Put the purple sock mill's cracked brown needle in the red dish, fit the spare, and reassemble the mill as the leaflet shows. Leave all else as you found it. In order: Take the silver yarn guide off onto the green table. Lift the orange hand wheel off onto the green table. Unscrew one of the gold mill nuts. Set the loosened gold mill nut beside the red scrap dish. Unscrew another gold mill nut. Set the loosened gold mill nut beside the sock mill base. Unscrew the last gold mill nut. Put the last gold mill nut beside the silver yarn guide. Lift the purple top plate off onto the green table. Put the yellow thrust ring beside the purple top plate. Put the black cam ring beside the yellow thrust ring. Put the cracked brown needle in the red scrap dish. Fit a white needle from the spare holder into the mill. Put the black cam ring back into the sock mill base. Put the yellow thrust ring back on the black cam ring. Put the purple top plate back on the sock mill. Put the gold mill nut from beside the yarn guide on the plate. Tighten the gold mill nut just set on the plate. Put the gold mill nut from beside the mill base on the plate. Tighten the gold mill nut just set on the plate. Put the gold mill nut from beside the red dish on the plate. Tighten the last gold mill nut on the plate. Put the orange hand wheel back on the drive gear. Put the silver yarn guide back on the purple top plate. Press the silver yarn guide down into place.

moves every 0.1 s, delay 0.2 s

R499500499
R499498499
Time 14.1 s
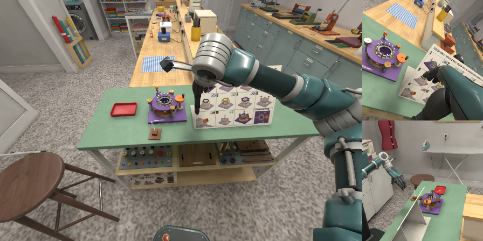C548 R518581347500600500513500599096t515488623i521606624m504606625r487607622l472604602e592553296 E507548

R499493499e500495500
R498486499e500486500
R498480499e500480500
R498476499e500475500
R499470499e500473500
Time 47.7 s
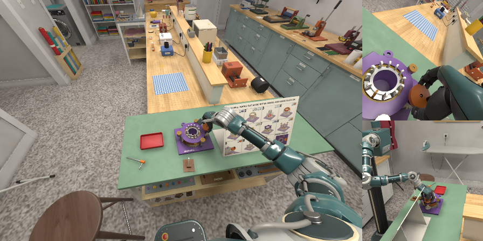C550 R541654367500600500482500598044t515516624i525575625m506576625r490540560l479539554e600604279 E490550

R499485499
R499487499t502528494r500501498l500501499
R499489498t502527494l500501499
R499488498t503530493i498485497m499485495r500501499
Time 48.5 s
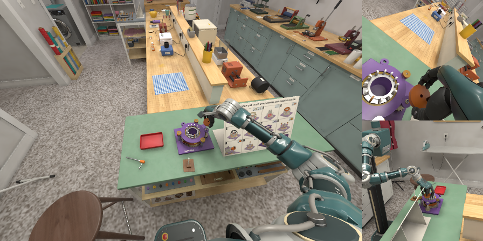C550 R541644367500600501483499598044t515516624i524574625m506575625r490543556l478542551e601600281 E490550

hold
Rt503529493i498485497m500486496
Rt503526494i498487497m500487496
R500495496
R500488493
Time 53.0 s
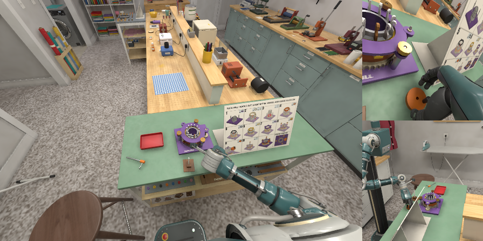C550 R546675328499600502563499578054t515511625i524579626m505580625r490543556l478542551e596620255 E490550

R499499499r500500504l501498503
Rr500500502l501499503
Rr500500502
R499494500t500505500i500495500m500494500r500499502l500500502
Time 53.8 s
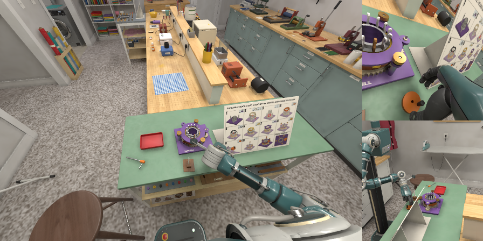C550 R546668329499600502563500577057t515510625i524583626m506582625r490540566l478539559e596619257 E490550

R495460542499505499500t500503500i500494500m500496500e482497540
R495468542499504499500t500503500
R495478538500504500500t500502499m500497499
R497491527500503500500t501513497i499494498m500493498r500500498l501501499
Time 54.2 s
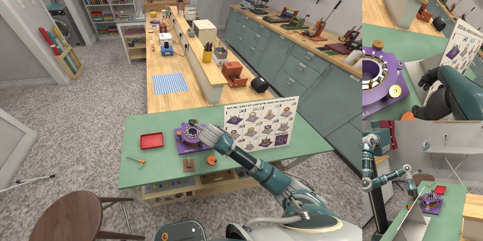C550 R544652344500600500568500574040t515519625i524574626m506574625r490540566l478539559e591619269 E490550

R498502516t500502500i500498500m500499500r501500500l501500500
R499507507i500501500m500502501
Rr500500501l500500501
hold
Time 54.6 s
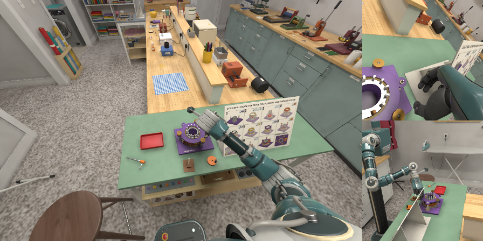C550 R543650354500600499570501571029t515525624i524570625m506570625r490540565l479539559e585618278 E490550

R499500499
hold
R499501499
R499510499
R499520499500501500500
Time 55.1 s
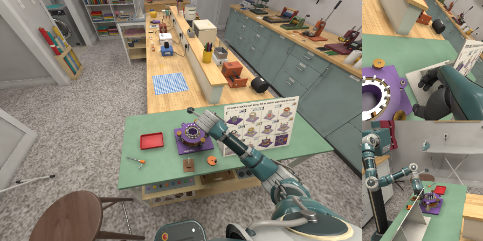C550 R543651354500600500570500571035t515522624i524572625m506572625r490540566l479539560e584618278 E490550

R498524498
R498521499
R494513502
R490504506
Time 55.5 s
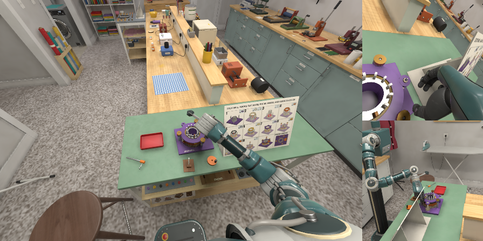C550 R543657354500600500571500571035t515522624i524572625m506572625r490540566l479539560e583620276 E490550

R483499507
R478499503t501498500e486502511
R477500494t503495501
R481500485t503492501
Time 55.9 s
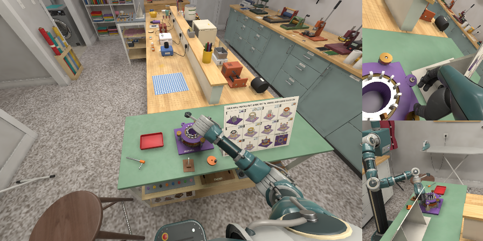C550 R540660357500600500571500571032t513525624i524572625m506572625r490540566l479539560e579622278 E490550

R491501479t501491501
R501500478t498491501
R511499484t497495500
R517500491t496498500
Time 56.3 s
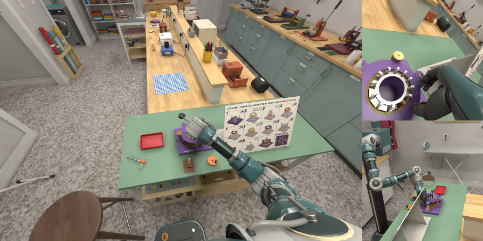C550 R534660352500600500571500571037t518520624i524572625m506572625r490540566l479539560e578623276 E490550

R518500502t497501500
R517499510t497505500
R508498518t499506500
R499499521t502510499
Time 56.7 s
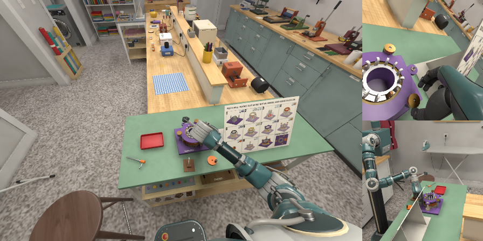C550 R539661349500600500571500571043t514514625i524572625m506572625r490540566l479539560e582622274 E490550

R487499517t505510499
R477499509t509507500
R475499496t509501501e488503506
R480500485t508496501
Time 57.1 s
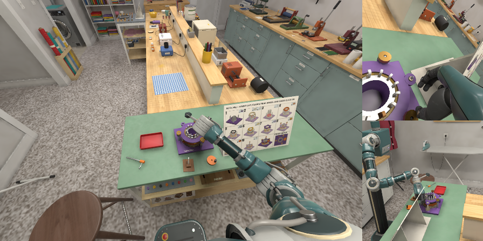C550 R540660356500600500570500571034t508523623i524572625m506572625r490540566l479539560e580621278 E490550

R491500479t504493501
R500500478t500492501
R510499484t497492501
R517500491t494495501
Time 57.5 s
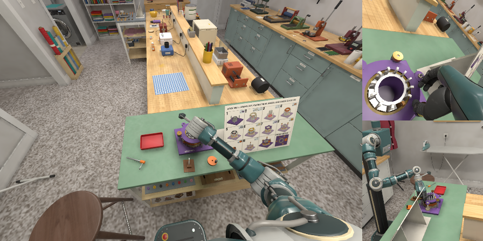C550 R534660353500600500570500571030t521527623i524572625m506572625r490540566l479539560e578623278 E490550

R519500500t492499500
R518500509t492505500
R510499518t494509499
R500499522t499512499
